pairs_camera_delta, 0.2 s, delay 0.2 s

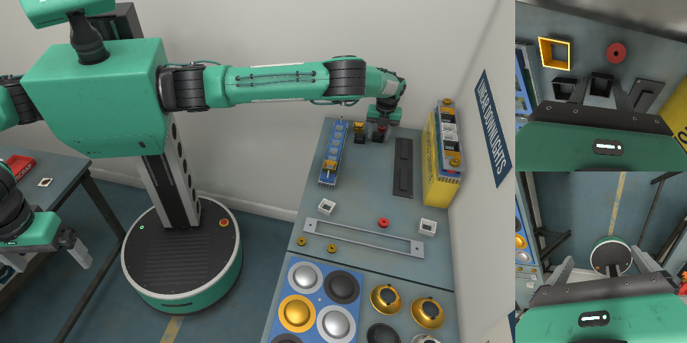R -369 164 592, 6 69 72, -100 6 2, 110. L 449 -133 1222, 6 70 72, 96 16 -24, 49. Base. Camera 1633, -6 -69 -72

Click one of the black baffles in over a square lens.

R: position x=+0 y=+0 z=+0 rotation rx=+0.0 ry=-0.1 rz=+0.0 | L: position x=+0 y=-3 z=-2 grip=-18 | base forward=+0 left=+0 turn_left=+0.0
